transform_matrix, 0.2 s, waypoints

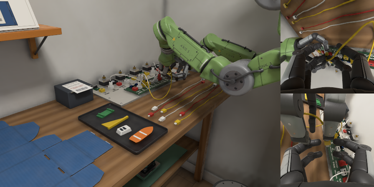R 505 7 87, 43 72 -54, 86 -15 48, 27, tips 18 -21 130, 18 22 131, -18 21 131, -18 -21 131. L 474 29 112, 20 -57 -80, 34 81 -49, 38, tips 18 31 147, 18 -23 147, -18 -11 144, -18 6 142. Base. Camera -28 831 416, 60 -69 -41, -75 -66 1
right matrix: -0.265 0.864 0.429 0.505 0.671 -0.155 0.725 0.007 0.692 0.480 -0.539 0.087; gripper: 0.027; thumb: 0.018 -0.021 0.130; index: 0.018 0.022 0.131; middle: -0.018 0.021 0.131; ring: -0.018 -0.021 0.131
left matrix: -0.921 0.336 0.199 0.474 0.171 0.806 -0.567 0.029 -0.351 -0.488 -0.799 0.112; gripper: 0.038; thumb: 0.018 0.031 0.147; index: 0.018 -0.023 0.147; middle: -0.018 -0.011 0.144; ring: -0.018 0.006 0.142
base: 0.000 0.000 0.000

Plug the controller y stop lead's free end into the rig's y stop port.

right matrix: -0.261 0.866 0.427 0.496 0.675 -0.153 0.722 -0.006 0.690 0.477 -0.544 0.096; thumb: 0.018 -0.022 0.130; ring: -0.018 -0.020 0.130
left matrix: -0.921 0.336 0.200 0.474 0.171 0.806 -0.567 0.029 -0.351 -0.488 -0.799 0.112; middle: -0.018 0.007 0.135; ring: -0.018 -0.010 0.132
